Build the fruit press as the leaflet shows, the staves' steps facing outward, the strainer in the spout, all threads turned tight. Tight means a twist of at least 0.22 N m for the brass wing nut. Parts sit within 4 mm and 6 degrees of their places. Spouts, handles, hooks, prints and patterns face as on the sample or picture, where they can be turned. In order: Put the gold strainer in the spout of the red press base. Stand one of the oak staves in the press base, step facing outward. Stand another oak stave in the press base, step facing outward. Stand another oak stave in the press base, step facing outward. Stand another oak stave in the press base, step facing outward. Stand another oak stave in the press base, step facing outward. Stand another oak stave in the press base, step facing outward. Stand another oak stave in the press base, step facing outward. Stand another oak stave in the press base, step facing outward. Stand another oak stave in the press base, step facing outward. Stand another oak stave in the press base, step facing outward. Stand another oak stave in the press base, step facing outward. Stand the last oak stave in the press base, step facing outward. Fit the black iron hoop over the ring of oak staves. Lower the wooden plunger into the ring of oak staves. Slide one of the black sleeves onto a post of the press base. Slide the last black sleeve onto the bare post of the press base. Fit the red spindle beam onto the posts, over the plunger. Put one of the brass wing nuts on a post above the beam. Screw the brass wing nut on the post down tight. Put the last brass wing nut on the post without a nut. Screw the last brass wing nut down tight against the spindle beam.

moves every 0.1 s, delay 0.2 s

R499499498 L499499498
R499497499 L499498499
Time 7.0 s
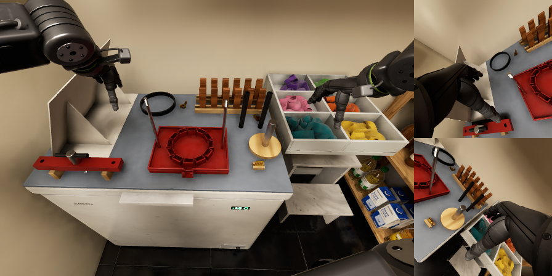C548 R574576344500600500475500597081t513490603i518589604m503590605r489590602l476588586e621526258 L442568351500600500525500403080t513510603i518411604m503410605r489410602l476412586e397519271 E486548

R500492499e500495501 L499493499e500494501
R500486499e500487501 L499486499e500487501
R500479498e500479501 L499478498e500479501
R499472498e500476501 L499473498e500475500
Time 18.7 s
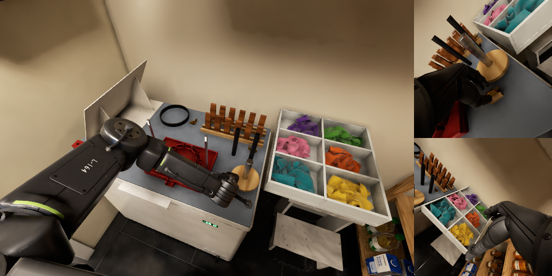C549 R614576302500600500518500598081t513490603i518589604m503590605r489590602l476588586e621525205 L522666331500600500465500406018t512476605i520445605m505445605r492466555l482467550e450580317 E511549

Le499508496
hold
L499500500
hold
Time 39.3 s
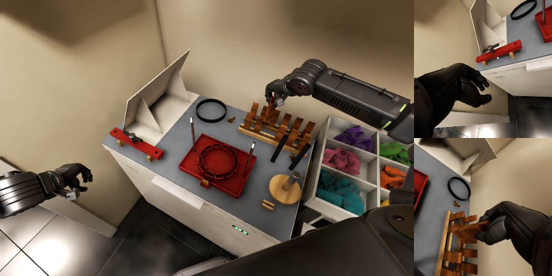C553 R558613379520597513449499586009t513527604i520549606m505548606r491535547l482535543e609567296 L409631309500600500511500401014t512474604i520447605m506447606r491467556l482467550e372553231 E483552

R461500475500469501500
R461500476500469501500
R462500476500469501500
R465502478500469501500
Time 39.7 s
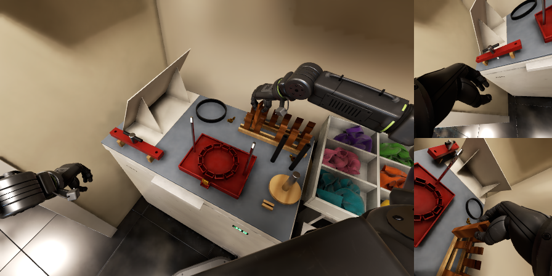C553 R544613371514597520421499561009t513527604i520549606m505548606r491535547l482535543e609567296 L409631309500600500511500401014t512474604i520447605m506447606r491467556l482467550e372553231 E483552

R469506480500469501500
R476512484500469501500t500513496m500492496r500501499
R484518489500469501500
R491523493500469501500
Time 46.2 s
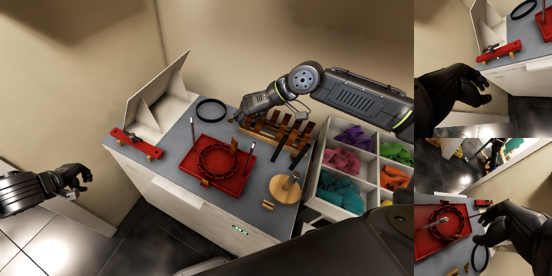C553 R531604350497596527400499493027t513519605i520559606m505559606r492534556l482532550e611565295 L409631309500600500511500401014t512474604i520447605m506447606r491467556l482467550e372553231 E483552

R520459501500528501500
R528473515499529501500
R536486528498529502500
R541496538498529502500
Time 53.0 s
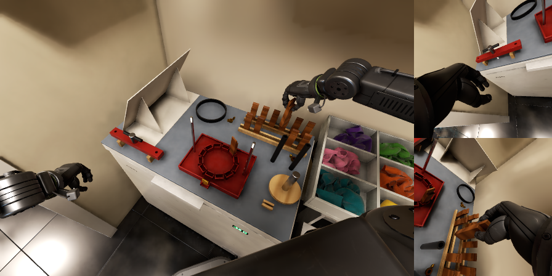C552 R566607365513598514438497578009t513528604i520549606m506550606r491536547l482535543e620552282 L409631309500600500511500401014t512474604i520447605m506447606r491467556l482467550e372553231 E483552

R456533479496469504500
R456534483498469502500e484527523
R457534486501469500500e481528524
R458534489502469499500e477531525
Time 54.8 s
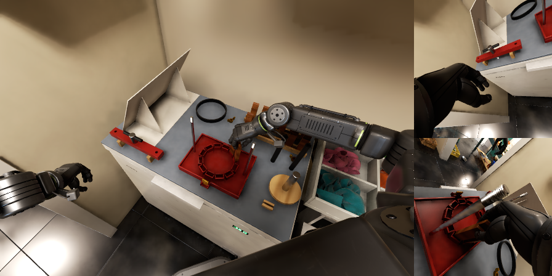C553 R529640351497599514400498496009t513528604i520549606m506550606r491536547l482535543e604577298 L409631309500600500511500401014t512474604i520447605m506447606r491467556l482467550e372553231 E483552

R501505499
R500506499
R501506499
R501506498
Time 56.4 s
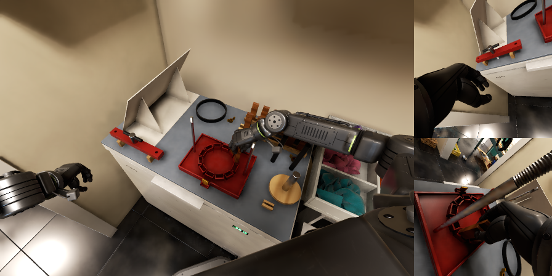C553 R529648351497599514400498496009t513527605i520549606m506549606r491536547l482535543e602580298 L409631309500600500511500401014t512474604i520447605m506447606r491467556l482467550e372553231 E483552

hold
Rt501508498i499496499m499496499
Rt500501500i500499500m500499500
Rt500499500i500501500m500501500
Rt500499500i500501500m500502500
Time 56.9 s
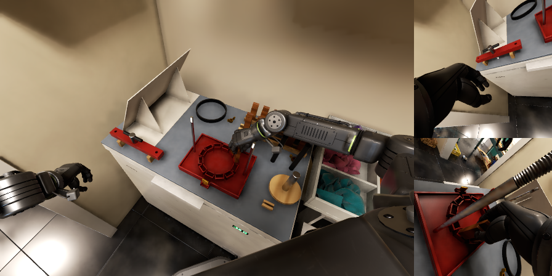C553 R529648351497599514400498496010t513527605i520550606m505550606r491536547l482535543e602580298 L409631309500600500511500401014t512474604i520447605m506447606r491467556l482467550e372553231 E483552

Rt500498500i500502500
Rt500498500i500503500m500503500
Rt500493499i500508499m500508499r500499502l500500501
Rt500495499r500499505l501498505
Ri500505500r500500504l500499504
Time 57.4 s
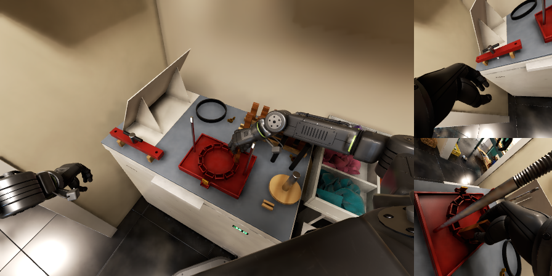C553 R529648351497599514400498496015t513524605i520552606m505552606r491536547l482535543e602580298 L409631309500600500511500401014t512474604i520447605m506447606r491467556l482467550e372553231 E483552

Rt500499500r500500502l501498503
Rr500500502l501499502
Rl501499502
R500496499r500500502
R500490499r500500502l500500501
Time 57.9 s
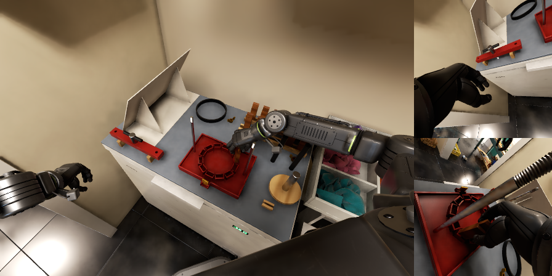C553 R529648351497599514400498496027t513519604i520559606m506560605r491535552l482533547e602580298 L409631309500600500511500401014t512474604i520447605m506447606r491467556l482467550e372553231 E483552

R500480500l500500501
R499470503500502502500
R498460509500504504500r500499501l500500501
R496452517501506507500
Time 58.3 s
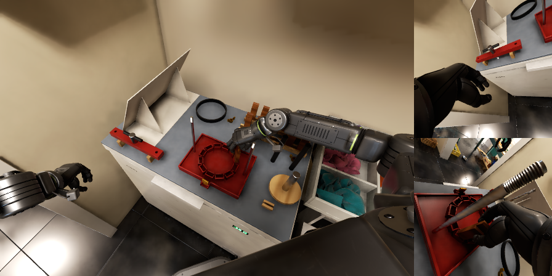C553 R529645351497599514400498496028t513519604i520559606m506560605r491534554l482532549e603579298 L409631309500600500511500401014t512474604i520447605m506447606r491467556l482467550e372553231 E483552

R494448523501509510500
R493445528501511512500
R497447529501513512500e501487505
R505451528501515510500
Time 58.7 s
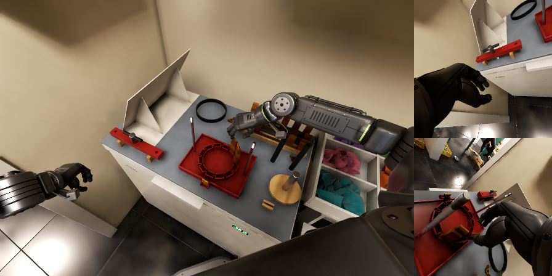C553 R528629357491598515401490503028t513519604i520559606m506560605r491534555l482532550e605575299 L409631309500600500511500401014t512474604i520447605m506447606r491467556l482467550e372553231 E483552

R518460523499519506500
R534469518496523502500
R547477513494526498500
R556482510493527495500
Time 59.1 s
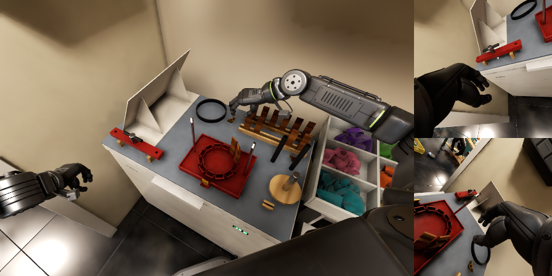C553 R529612367482597518405479521028t513519604i520559606m506560605r491534555l482532550e606570299 L409631309500600500511500401014t512474604i520447605m506447606r491467556l482467550e372553231 E483552

R561485508492528494500
R563486508491529493500
R564486508491529493500
R564486509491529493500
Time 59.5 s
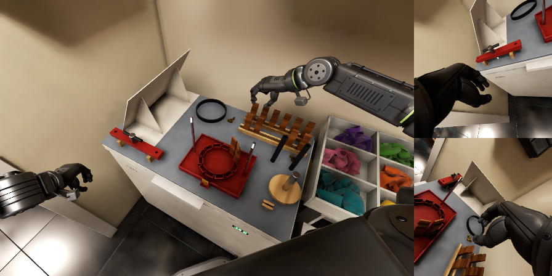C553 R547605372491599514416485553028t513519604i520559606m506560605r491534555l482532550e612562293 L409631309500600500511500401014t512474604i520447605m506447606r491467556l482467550e372553231 E483552

R563486508491529493500
R563487508491529492500
R562488508491529492500
R560492507492529493500
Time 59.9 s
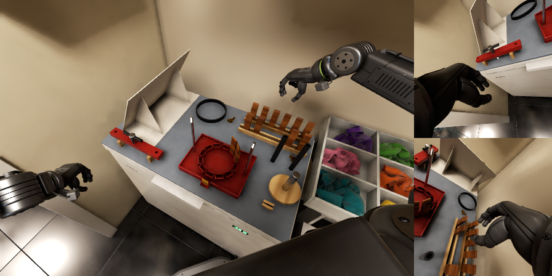C553 R570600375502600503440499580028t513519604i520559606m506560605r491534555l482532550e616556288 L409631309500600500511500401014t512474604i520447605m506447606r491467556l482467550e372553231 E483552

R552502504494529494500
R541516500497529494500
R528532494500528495500
R517547489502527495500
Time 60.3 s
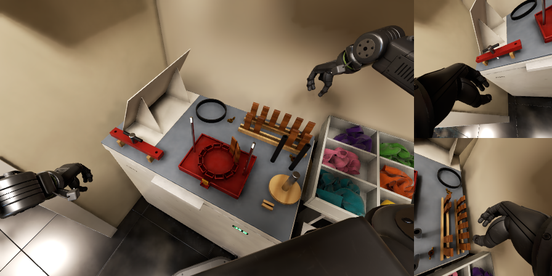C553 R592598377509599491472511595027t513519604i520559606m506560605r491534555l482532550e617555288 L409631309500600500511500401014t512474604i520447605m506447606r491467556l482467550e372553231 E483552

R508557486504527496500
R504563485506527496500
R502564485506526497500
R502563485506525497500
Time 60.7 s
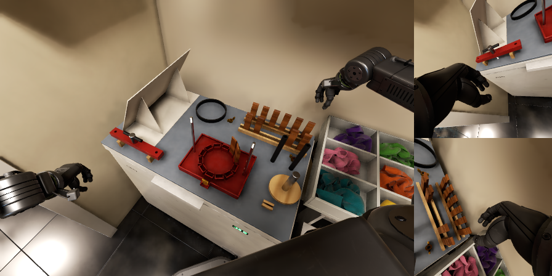C553 R600612375511599488507511599027t513519604i520559606m506560605r491534555l482532550e618555286 L409631309500600500511500401014t512474604i520447605m506447606r491467556l482467550e372553231 E483552

R502560486506523497500e491522511
R501556489505518498500
R501548493503512498500
R500539495502507499500
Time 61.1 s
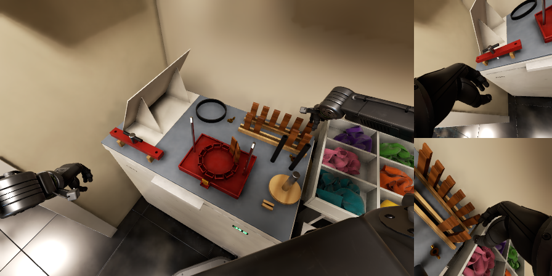C553 R601635370512599492538503593027t513519604i520559606m506560605r491534555l482532550e616562287 L409631309500600500511500401014t512474604i520447605m506447606r491467556l482467550e372553231 E483552

R500528497
R500517498
R500508499500500500500
R500503499
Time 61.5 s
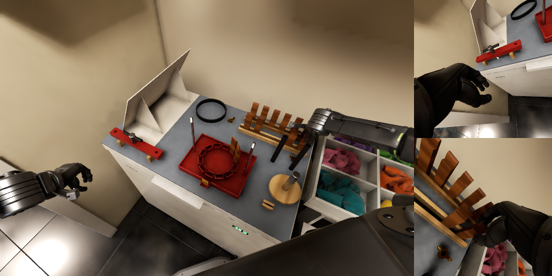C553 R601651368512599493548500588027t513519604i520559606m506560605r491534555l482532550e613569290 L409631309500600500511500401014t512474604i520447605m506447606r491467556l482467550e372553231 E483552

hold
hold
hold
Rt500505500i500494500m500495500
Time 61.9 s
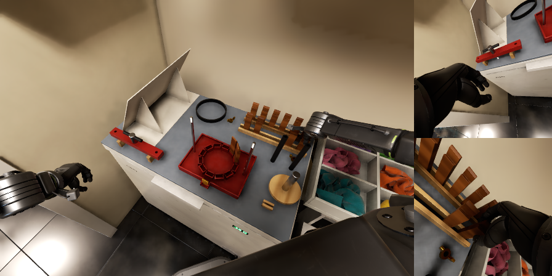C553 R602653368512599493548500588027t513519604i520559606m506560605r491534555l482532550e612570291 L409631309500600500511500401014t512474604i520447605m506447606r491467556l482467550e372553231 E483552

hold
Ri500494500m500495500
Rt500504500i500494500m500495500
Ri500494500m500495500
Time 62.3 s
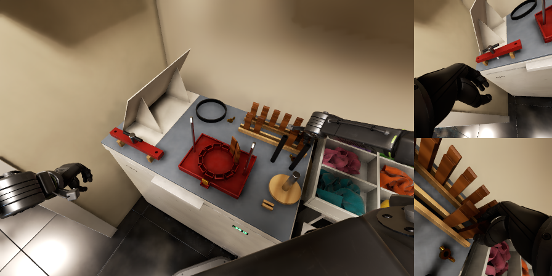C553 R602653368512599493548500588020t513523604i520555606m506556605r491534555l482532550e612570291 L409631309500600500511500401014t512474604i520447605m506447606r491467556l482467550e372553231 E483552

Rt500504500i500493500m500495500
Rt500501500i499498499m500495500
Rt500499500i499499499
Rt501507498i499495498m500498498
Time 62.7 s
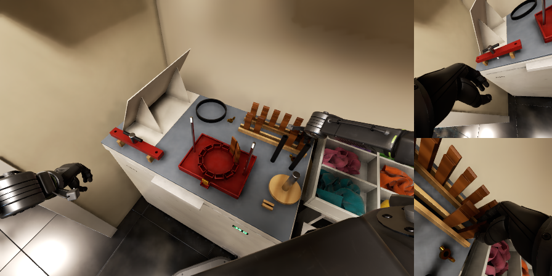C553 R602653369512599493548500588012t513525605i521549606m506550605r491534555l482532550e612570291 L409631309500600500511500401014t512474604i520447605m506447606r491467556l482467550e372553231 E483552

Rt501513496i499493498m499497498r500500498l500501498
Rt501517495i499492498m499496497l501500498
Rm499495498r500500497l501500498
Rt502514495l501500498
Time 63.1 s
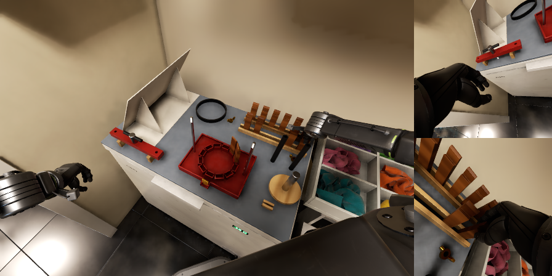C553 R602653369512599493548500588010t513525604i520548605m505549605r491534555l482533550e612570291 L409631309500600500511500401014t512474604i520447605m506447606r491467556l482467550e372553231 E483552

Rt502514496i498491497r500500498
Rm500494497r500500498l500500498
hold
Ri498492497r500500498l500500498
hold
R500499498r500501498l500501498
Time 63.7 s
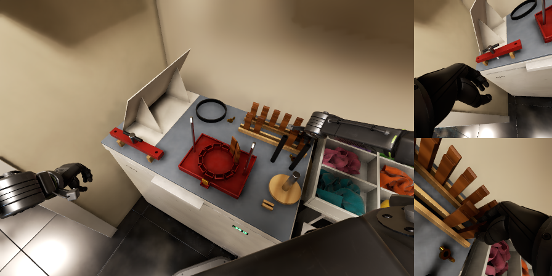C553 R602653369512599493548500588009t512526605i521547606m505549605r492533550l482533545e612570291 L409631309500600500511500401014t512474604i520447605m506447606r491467556l482467550e372553231 E483552

R500497498
R499491498
R498483497500499499500
R494472495501497499500m500495498r500501499l500501499
R490461491501495498500
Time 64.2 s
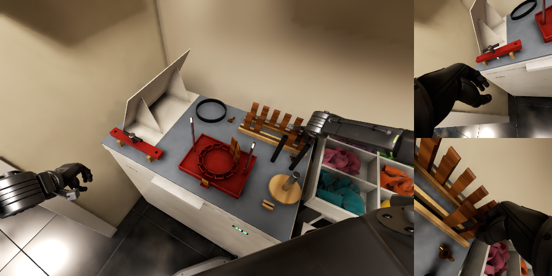C553 R601651368512599493548500588009t513526605i521547606m505549605r492534549l482534544e612570290 L409631309500600500511500401014t512474604i520447605m506447606r491467556l482467550e372553231 E483552

R484452487502492497500
R479445483502489495500
R476442481503487494500t501514495r500501499
R474441479503486494500
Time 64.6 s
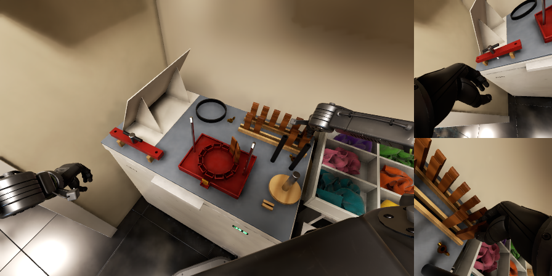C553 R598638365516599496542497591009t512526605i521547606m505549605r492535548l482535543e616563287 L409631309500600500511500401014t512474604i520447605m506447606r491467556l482467550e372553231 E483552

R473441479503486495500
R472442479502486495500
R469447480502485496500
R464455482501483497500
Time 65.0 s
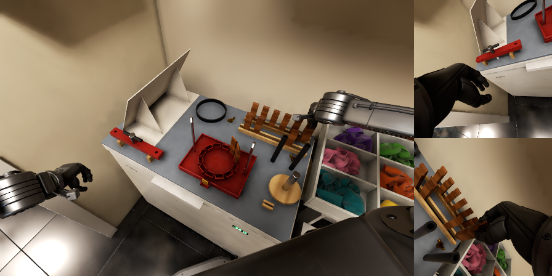C552 R589617359523597504525490596009t512526604i521547606m506549605r492536547l482535543e620553281 L409631309500600500511500401014t512474604i520447605m506447606r491467556l482467550e372553231 E483552

R457466484498481500500
R449478486495478504500
R442488488493475507500
R437494490492473508500
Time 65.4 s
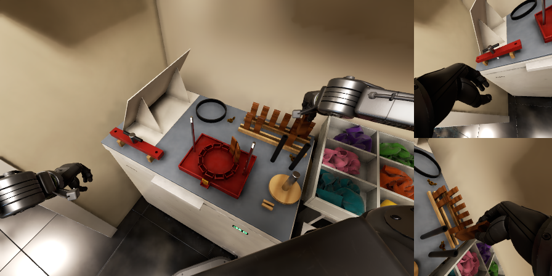C552 R575602353524597509504490599009t512526604i521547606m506549605r492536547l482535543e621548277 L409631309500600500511500401014t512474604i520447605m506447606r491467556l482467550e372553231 E483552

R435497490492473509500t503514496m499494497
R435499490492473509500
R438503490493475509500e483522529
R443510488494478507500
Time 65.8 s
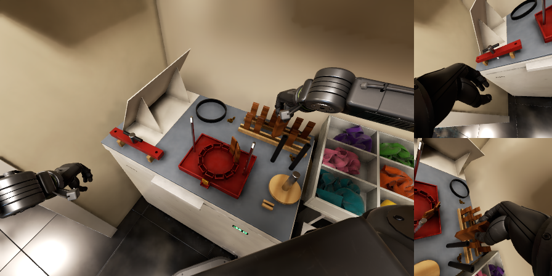C552 R553600349513599505473498596009t512526604i521547606m505549605r492536547l482535543e619553283 L409631309500600500511500401014t512474604i520447605m506447606r491467556l482467550e372553231 E483552

R450521486496483505500
R460535484499489502500
R469547482502494499500
R475554481504497497500
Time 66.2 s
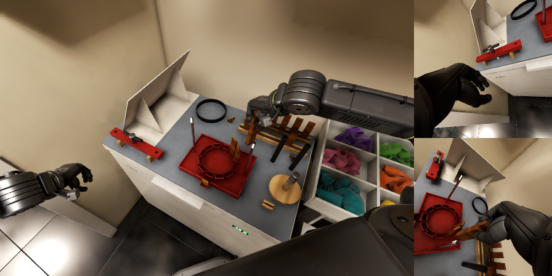C553 R534605345505600501450502587009t512526604i521547606m505549605r492536547l482535543e613561293 L409631309500600500511500401014t512474604i520447605m506447606r491467556l482467550e372553231 E483552

R478557480505499497500
R481555481505499497500
R485550484504500497500e484531503
R489541488503500498500
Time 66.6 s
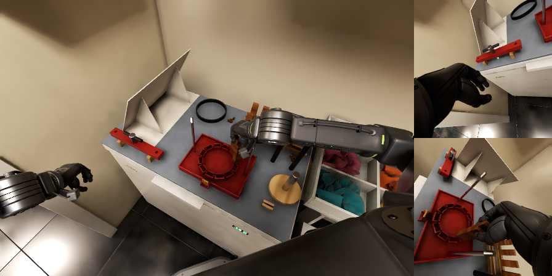C553 R524624339509599506447500585009t512526604i521547606m505549605r492536547l482535543e607573297 L409631309500600500511500401014t512474604i520447605m506447606r491467556l482467550e372553231 E483552

R493530492
R497519495
R499510498
R500504499
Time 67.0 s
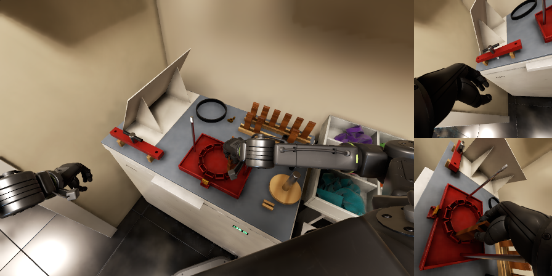C553 R521638335511599509447498585009t512526604i521547606m505549605r492536547l482535543e603582297 L409631309500600500511500401014t512474604i520447605m506447606r491467556l482467550e372553231 E483552

hold
R501500499
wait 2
R500499499500501500500
R499500500500504500500
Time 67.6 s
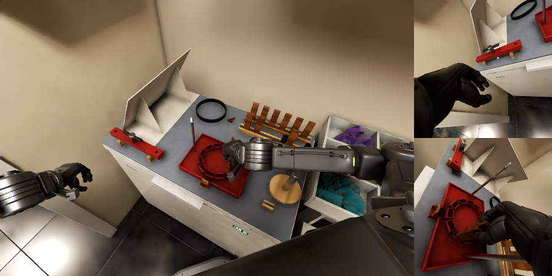C553 R521640335511599509447498585009t512526604i521547606m505549605r492536547l482535543e602583297 L409631309500600500511500401014t512474604i520447605m506447606r491467556l482467550e372553231 E483552

R499500500500506501500
R499501500
R500502500
R500503500
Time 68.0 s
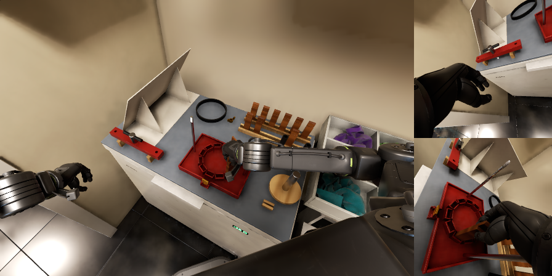C553 R520640335511599508451498587009t512526604i521547606m505549605r492536547l482535543e601584297 L409631309500600500511500401014t512474604i520447605m506447606r491467556l482467550e372553231 E483552

R500504499
R500505499
R501506499
R501506499
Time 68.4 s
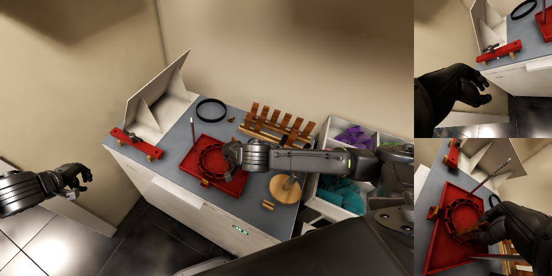C553 R520642336510599508452498587009t512526604i521547606m505549605r492536547l482535543e601585297 L409631309500600500511500401014t512474604i520447605m506447606r491467556l482467550e372553231 E483552

R501506499
R501506499
R501506499
R500506499
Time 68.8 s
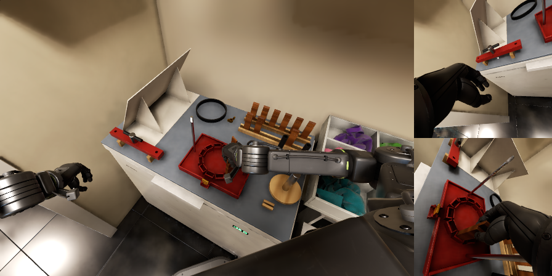C553 R520644336511599508452498587009t512526604i521547606m505549605r492536547l482535543e600586296 L409631309500600500511500401014t512474604i520447605m506447606r491467556l482467550e372553231 E483552

R500506499
R501506499
R501505499
hold
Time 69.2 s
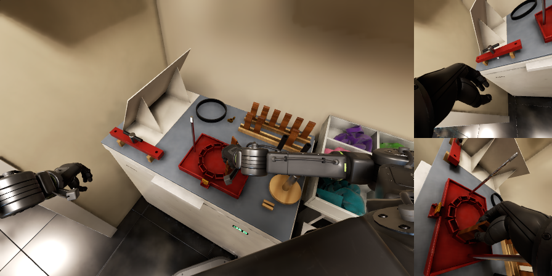C553 R520646336510599508452498587009t512526604i521547606m505549605r492536547l482535543e600587296 L409631309500600500511500401014t512474604i520447605m506447606r491467556l482467550e372553231 E483552

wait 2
Rt502512496i498493497m500496498
Rt501504499i499497499m500498499
Rt500499500i500501500m500501500
Rt500499500i500501500m500501500
Rt500499500i500502500m500502500
Rt500498500i500502500m500502500
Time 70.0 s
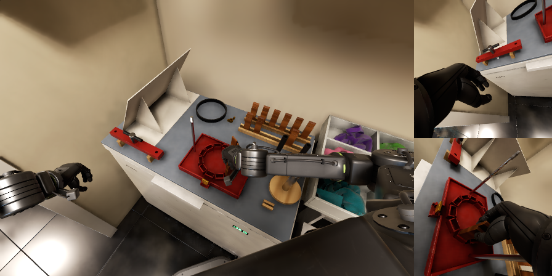C553 R520648336510599508452498587012t512525605i520549606m505550605r492536547l482535543e600588296 L409631309500600500511500401014t512474604i520447605m506447606r491467556l482467550e372553231 E483552

Rt500495500i500506500m500505500r500500501l500500501
Rt500494500i500510500m500507500r500500503l500500502
Rt501497500m500506500r500499503l501498503
Ri500504499r500498505l501498504
